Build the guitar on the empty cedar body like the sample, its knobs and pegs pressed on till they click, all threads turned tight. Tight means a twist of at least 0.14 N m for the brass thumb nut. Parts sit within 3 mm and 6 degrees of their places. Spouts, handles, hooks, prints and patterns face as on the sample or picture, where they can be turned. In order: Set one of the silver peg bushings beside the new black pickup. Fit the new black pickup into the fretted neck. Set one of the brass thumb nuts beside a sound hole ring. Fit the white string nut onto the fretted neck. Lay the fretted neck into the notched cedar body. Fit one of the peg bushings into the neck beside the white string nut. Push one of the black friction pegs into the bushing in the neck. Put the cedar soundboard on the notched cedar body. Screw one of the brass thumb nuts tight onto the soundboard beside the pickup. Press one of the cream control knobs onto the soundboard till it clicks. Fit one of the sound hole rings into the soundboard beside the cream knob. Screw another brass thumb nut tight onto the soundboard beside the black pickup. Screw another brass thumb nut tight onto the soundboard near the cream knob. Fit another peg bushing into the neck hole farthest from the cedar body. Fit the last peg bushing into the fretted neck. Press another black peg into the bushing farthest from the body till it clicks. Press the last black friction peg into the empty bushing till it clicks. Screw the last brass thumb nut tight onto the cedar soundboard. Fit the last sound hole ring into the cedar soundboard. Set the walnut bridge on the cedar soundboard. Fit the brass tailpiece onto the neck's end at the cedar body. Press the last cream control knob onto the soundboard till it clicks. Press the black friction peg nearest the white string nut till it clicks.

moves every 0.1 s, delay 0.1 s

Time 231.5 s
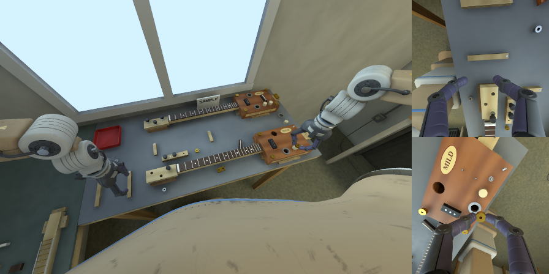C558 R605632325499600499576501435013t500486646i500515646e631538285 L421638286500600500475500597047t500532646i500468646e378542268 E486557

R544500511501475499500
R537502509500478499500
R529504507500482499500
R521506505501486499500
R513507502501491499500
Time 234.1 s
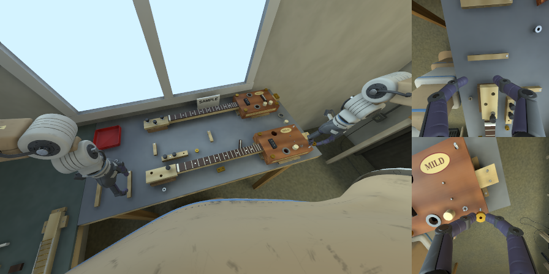C558 R625640330500600499600500493013t500486646i500515646e630539286 L421637286500600500475500597047t500532646i500468646e378542267 E486557

R499507498
R499506498
R499505499
R499503499
R499501499
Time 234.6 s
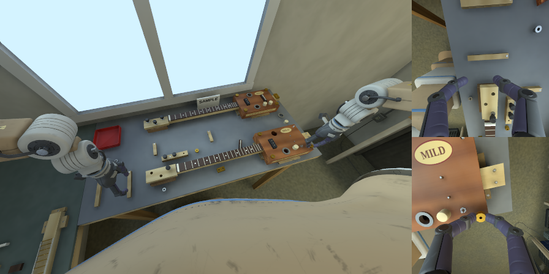C558 R625645330500600499600500501013t500486646i500515646e629540289 L421637286500600500475500597047t500532646i500468646e378542267 E486557

hold
R499499498
hold
hold
R499499499500512500500t500511495i500481492
R499499499500526500500t500512495
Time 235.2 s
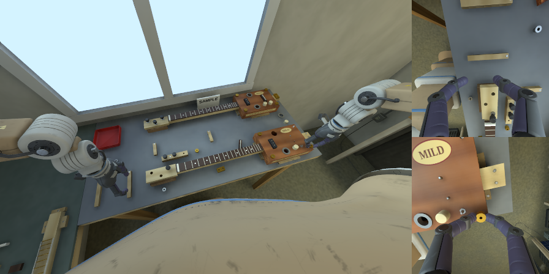C558 R625646331500600499600500500013t500486646i500516646e629541289 L421637286500600500475500597047t500532646i500468646e378542267 E486557

R499499499501542500500
R499499499501554500500
R499499499500559500500
R499499499500560500500
R499499499500559500500
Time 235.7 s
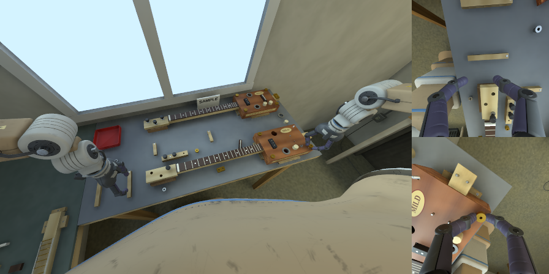C558 R625646331499600500565500424013t500486645i500515646e629542288 L421637286500600500475500597047t500532646i500468646e378542268 E486557

R500499499500560500500
R500499499500559500500
R499499498500561500500
R499499498500559500500
R500499498500560500500
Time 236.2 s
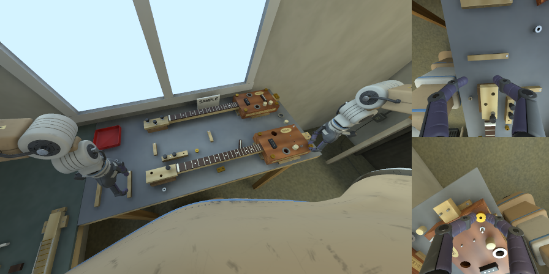C558 R625646331499600500462500408013t500486646i500515646e630543287 L421637286500600500475500597047t500532646i500468646e378542267 E486557

R500499498500559500500
R499499498500559500500
R499499498500559500500
R499499498500560500500e499499503
R499499498500560500500
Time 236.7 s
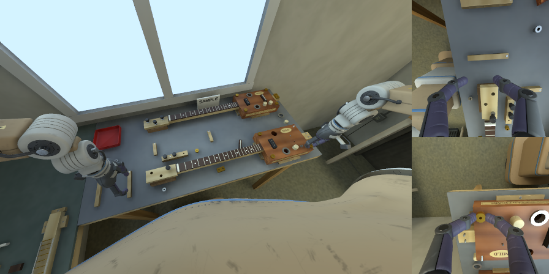C558 R626646331500600501400500492013t500486646i500515646e630544286 L421637286500600500475500597047t500532646i500468646e378542267 E486557

R499499498500559500500
R499499498500559500500
R499499499500559500500
R499499498500561500500
R499499498500560500500
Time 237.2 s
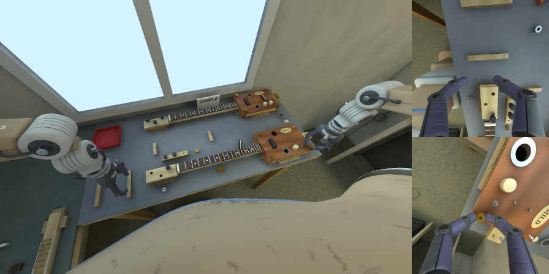C558 R626646331501600500446500584013t500486646i500515646e630544286 L421637286500600500475500597047t500532646i500468646e378542267 E486557

R499499498500559500500
R499499498500560500500
R499499498500561500500
R499499499500559500500
R499499499501548500500
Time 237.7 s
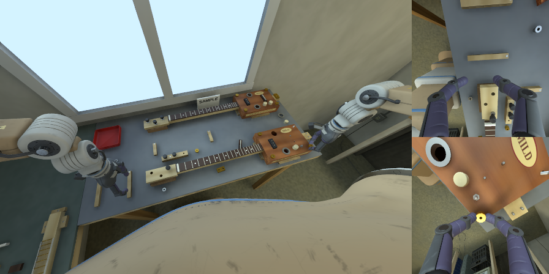C558 R626646330500600499550500587013t500486646i500515646e630545286 L421637286500600500475500597047t500532646i500468646e378542267 E486557

R499499498501534500500t500509496i500485494e500498501
R499499498500517500500t500503499i500495498
R499499499500503500500t500499500i500501500
R499499499500488500500t500497500i500503500
R499499499500476500500t500496500i500503500
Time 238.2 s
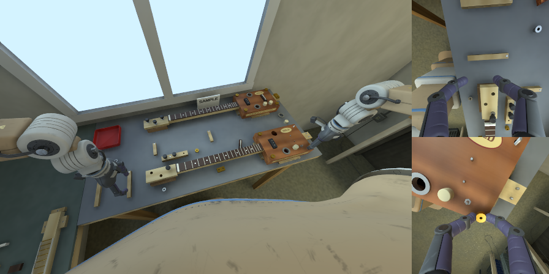C558 R625646330500600500579500562016t500485646i500517646e630545286 L421637286500600500475500597047t500532646i500468646e378541267 E486557

R499498499500460500500
R500498499500447500500t500498500
R500498499500442500500
R499499499500439500500t500499500
R499499499500439500500t500498500i500501500
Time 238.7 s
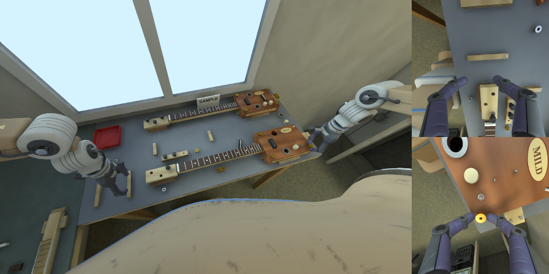C558 R626646330500600500506500600022t500481646i500519646e630545286 L421637286500600500475500597047t500532646i500468646e378541267 E486557

R500498499500439500500
R500498499500439500500
R499498499500439500500e498497504
R499498499500439500500
R499498499500440500500
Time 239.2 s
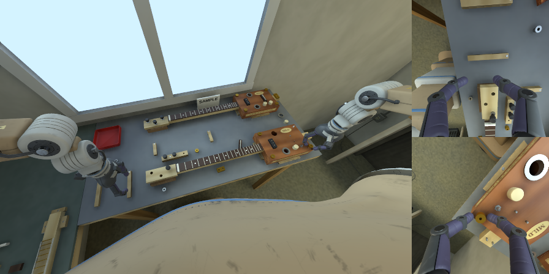C558 R625646331500600500413500549025t500479646i500520646e630545287 L421638286500600500475500597047t500532646i500468646e378542267 E486557

R499499498500441500500
R499498498500439500500
R499498499500440500500
R499498499500440500500
R499498499500439500500
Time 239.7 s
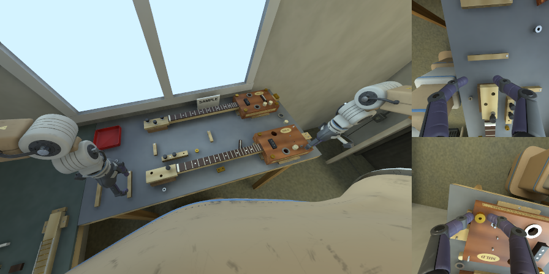C558 R625647331500600500416500446025t500479646i500520646e630544287 L421638286500600500475500597047t500532646i500468646e378542267 E486557

R500498498500439500500
R500499498500440500500e498495505
R499499499500440500500
R499497500501440500500
R499498499500440500500
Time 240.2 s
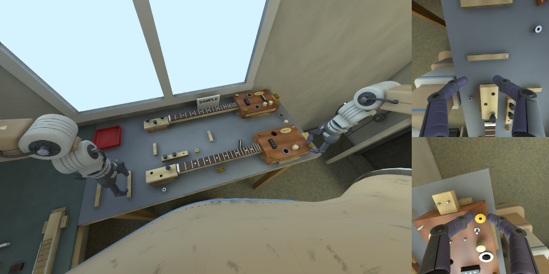C558 R625647331500600500511500401025t500479646i500520646e629543288 L421638286500600500475500597047t500532646i500468646e378542267 E486557

R499498498500440500500
R499498499500441500500
R500498499500440500500
R499498499500443500500t500504500i500496500
R499498498500452500500
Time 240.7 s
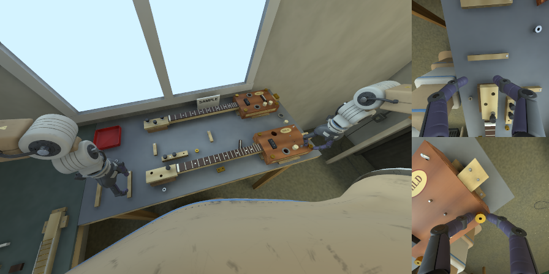C558 R626647331500600499594500465025t500479646i500520646e629542288 L421638286500600500475500597047t500532646i500468646e378542267 E486557

R499498499500464500500t500504500i500496500
R500499499500481501500t500504500i500496500
Rt500504500i500499500
Rt500502500i500496499
R499498498t500506497i500489496
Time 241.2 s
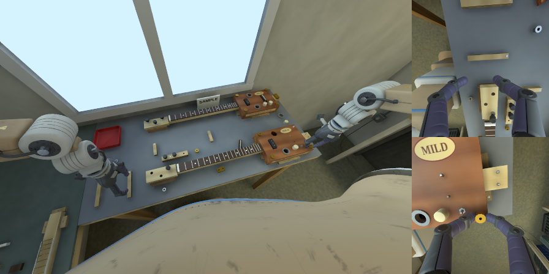C558 R626647331499600499600501508016t500484646i500517647e629542288 L421638286500600500475500597047t500532646i500468646e378542267 E486557

Rt500511495i500482492
Rt500512495i500481492
R499498499501502499500t500512495i500481492
R499498499501512499500
R499498499500525500500
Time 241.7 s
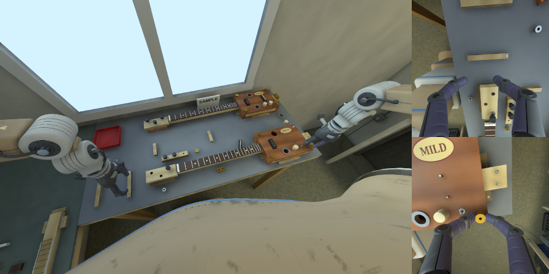C558 R625647331500600500600500505013t500485645i500515646e629542288 L421638286500600500475500597047t500532646i500468646e378542267 E486557

R499498499500541500500
R499498499500553500500
R499498499500560500500
R499498498500561500500e499499502
R499498498500561500500
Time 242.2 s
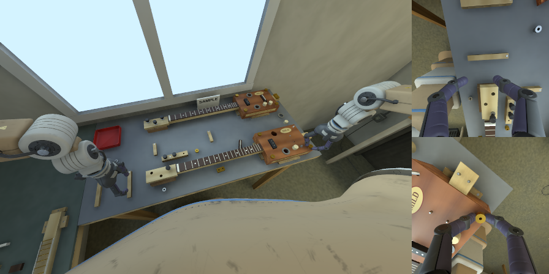C558 R625647331500600500560500420013t500485645i500515646e629543288 L421638286500600500475500597047t500532646i500468646e378542267 E486557

R499498499500561500500
R499498499500560500500
R499498498500560500500
R499498498500560499500
R499498499500559499500
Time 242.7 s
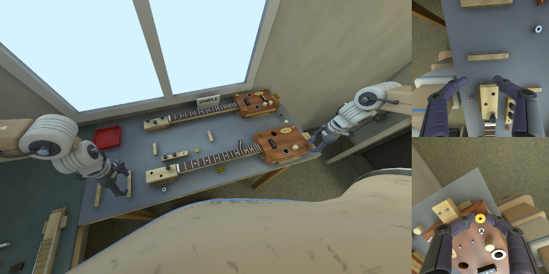C558 R625647331499600500464500407013t500485645i500515646e630543287 L421638286500600500475500597047t500532646i500468646e378542267 E486557

R499498499500560500500
R499498498500561500500
R499498498500561500500
R499498499500561500500
R499498499500562500500e499500502
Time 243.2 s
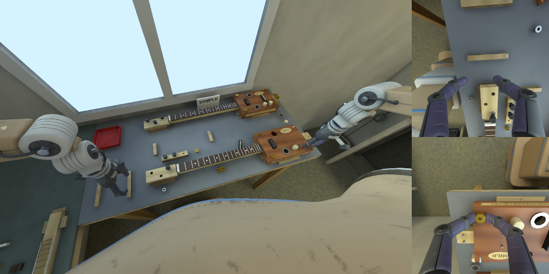C558 R625647331500600500400500501013t500485645i500514646e630545287 L421638286500600500475500597047t500532646i500468646e377542267 E486557

R499498498500560500500
R499498499500559500500
R499498499500561500500
R499498499500561500500
R499498498501561500500
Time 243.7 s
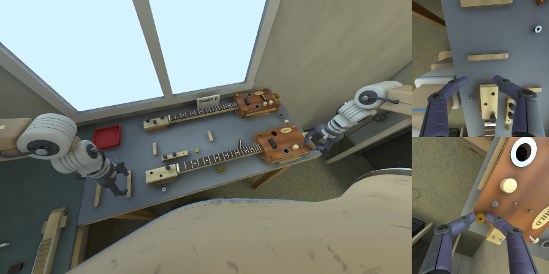C558 R625646331500600500447500585013t500485645i500514646e630545287 L421637286500600500475500597047t500532646i500468646e377541267 E486557

R499498498501560500500
R499498499500560500500e498499503
R499498499500560500500
R499498499500559500500
R499498498500548500500
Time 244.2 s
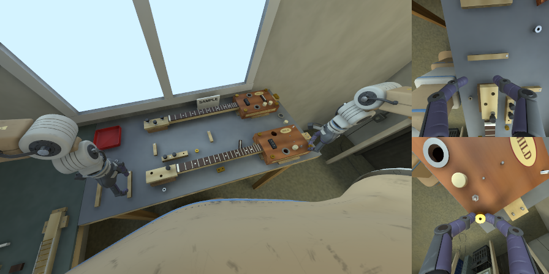C558 R625647331500600500551500586013t500485645i500515646e630545286 L421638286500600500475500597047t500532646i500468646e378542267 E486557

R499498498500534500500t500509496i500487495
R499498499500517500500t500503499i500495499
R499498499500503500500t500499500i500501500
R499498499500489500500t500497500i500503500
R499498498500476500500t500497500i500503500
